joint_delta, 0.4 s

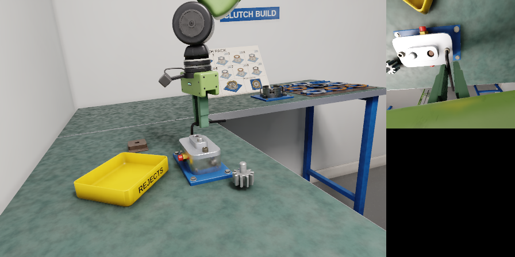R joints 3 43 89 0 48 -34, 933 -46 74, 0 0 -100, 52 -85 0, 14. Torso joints 595. Base. Camera 886 571 260, 11 -95 -29, -99 -9 -8

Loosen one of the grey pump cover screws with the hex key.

R505509479501512204500 B500500500
